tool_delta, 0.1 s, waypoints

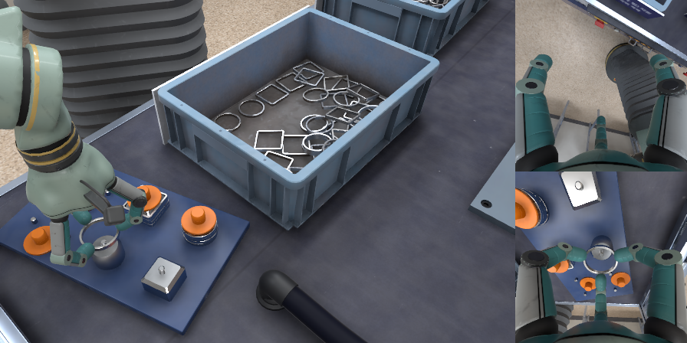R -210 476 337, 4 100 1, -95 4 -31, 44, tips 0 -31 133, 26 14 132, -25 14 132. L 97 168 1254, 0 100 0, 22 0 -98, 142, tips 0 82 147, 71 -41 147, -71 -41 147. Base. Camera 546, 0 73 69, 100 0 0

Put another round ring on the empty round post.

R500501518500500501485t500515492i482489488m516486489 L500500500
